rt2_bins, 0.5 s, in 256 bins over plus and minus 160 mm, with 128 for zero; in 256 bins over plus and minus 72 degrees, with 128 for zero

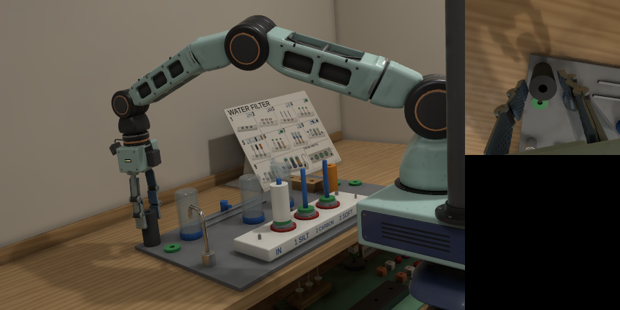R 647 246 949, 0 0 -100, 41 -91 0, 56. Base. Camera -392 891 1353, 72 -66 -22, -69 -72 -11

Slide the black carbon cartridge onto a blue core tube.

0 128 128 128 128 128 128 195 128 128 128
